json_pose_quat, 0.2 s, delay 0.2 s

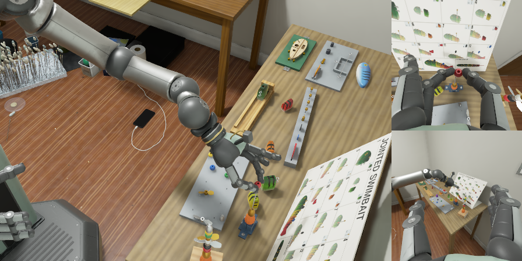R 478 -99 414, 55 83 -7, 83 -54 15, 126, tips 0 -75 145, 23 74 147, 0 74 147, -23 74 147. L 775 321 223, 82 4 -58, 4 -100 0, 13, tips 0 19 145, 23 -85 143, 0 -11 147, -23 -81 144. Base. Camera 971 -262 1075, -36 55 -75, 82 57 3
{"right": {"position": [0.478, -0.099, 0.414], "rotation": [0.273, -0.617, -0.394, -0.624], "gripper": 0.126, "thumb": [0.000, -0.075, 0.145], "index": [0.023, 0.074, 0.147], "middle": [0.000, 0.074, 0.147], "ring": [-0.023, 0.074, 0.147]}, "left": {"position": [0.775, 0.321, 0.223], "rotation": [0.011, -0.888, -0.019, -0.459], "gripper": 0.013, "thumb": [0.000, 0.019, 0.145], "index": [0.023, -0.085, 0.143], "middle": [0.000, -0.011, 0.147], "ring": [-0.023, -0.081, 0.144]}, "base": [0.000, 0.000, 0.000]}

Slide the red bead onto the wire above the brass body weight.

{"right": {"rotation": [0.273, -0.616, -0.395, -0.624]}, "left": {"position": [0.775, 0.325, 0.212], "gripper": 0.000, "thumb": [0.000, 0.012, 0.143], "index": [0.023, -0.089, 0.139], "middle": [0.000, -0.002, 0.143], "ring": [-0.023, -0.080, 0.144]}}
